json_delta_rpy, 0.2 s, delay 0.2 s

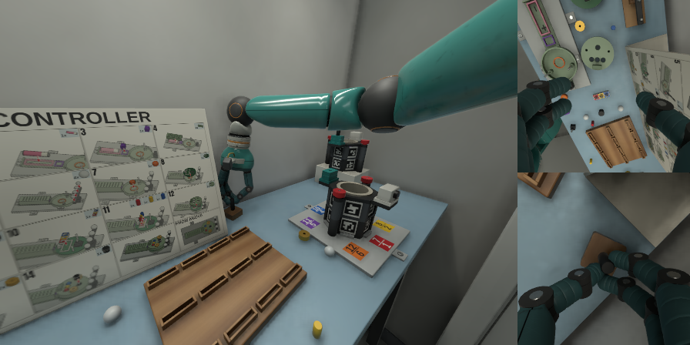R 527 -330 52, 4 14 -99, 81 57 11, 0, tips 0 -8 144, 12 13 147, -12 1 143. L 478 165 288, 0 0 -100, 87 -50 0, 62, tips 0 40 145, 12 -39 146, -12 -39 146. Base. Head -46 20. Camera 173 -67 290, 65 -67 -34, -72 -70 0

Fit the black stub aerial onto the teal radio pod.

{"right": {"position": {"x": 0.0, "y": 0.0, "z": 6.0}}, "left": {"grip": 0.50}}
